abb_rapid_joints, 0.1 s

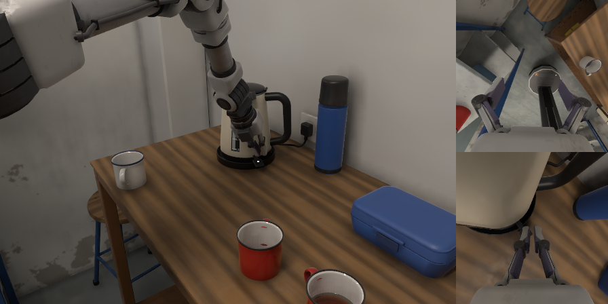R joints 105 18 73 -85 -11 65, 705 -462 72, 42 -26 -87, -9 -96 25, 7. L joints 131 0 62 0 -69 0, 681 247 376, 0 0 -100, 0 -100 0, 96. Torso joints 744. Camera -247 -579 528, 88 19 -43, 20 -98 -4
T_ROB_R: MoveAbsJ [104.6,18.2,73.2,-85.3,-10.9,65.5], vmax, fine, tool0;
T_ROB_R: g_MoveTo 7.5;
T_ROB_L: MoveAbsJ [131.4,0.0,62.5,0.1,-68.7,-0.1], vmax, fine, tool0;
T_ROB_L: g_MoveTo 96.0;
Set_torso [744.2];

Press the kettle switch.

T_ROB_R: MoveAbsJ [112.9,19.0,81.8,-90.3,-13.2,69.2], vmax, fine, tool0;
T_ROB_R: g_MoveTo 38.5;
T_ROB_L: MoveAbsJ [131.6,0.0,62.8,0.1,-68.6,-0.1], vmax, fine, tool0;
